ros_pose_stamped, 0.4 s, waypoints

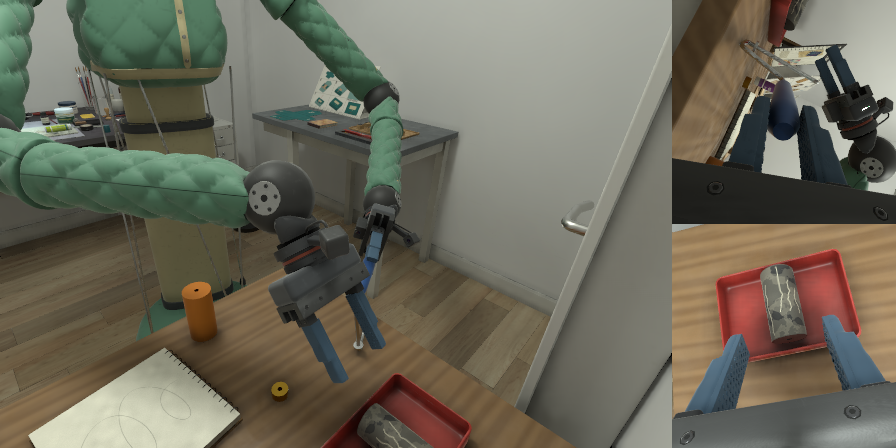R 986 92 128, 62 22 -76, 33 -94 0, 59. L 768 252 76, 77 -62 -12, 22 7 97, 23. Base. Camera 1247 -83 472, -77 42 -48, 46 89 3
right_pose: {position: {x: 0.9859, y: 0.0922, z: 0.1277}, orientation: {x: -0.924, y: -0.156, z: -0.344, w: 0.059}}
right_gripper: {position: 0.0590}
left_pose: {position: {x: 0.7679, y: 0.2520, z: 0.0764}, orientation: {x: 0.642, y: 0.388, z: 0.226, w: 0.622}}
left_gripper: {position: 0.0230}
base: {forward: 0.0000, left: 0.0000, turn_left: 0.000}

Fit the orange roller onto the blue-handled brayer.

right_pose: {position: {x: 0.8494, y: 0.0180, z: 0.1491}, orientation: {x: -0.932, y: -0.143, z: -0.329, w: 0.050}}
left_pose: {position: {x: 0.7681, y: 0.2520, z: 0.0764}, orientation: {x: 0.642, y: 0.388, z: 0.226, w: 0.622}}
left_gripper: {position: 0.0138}
base: {forward: 0.0000, left: 0.0001, turn_left: 0.000}
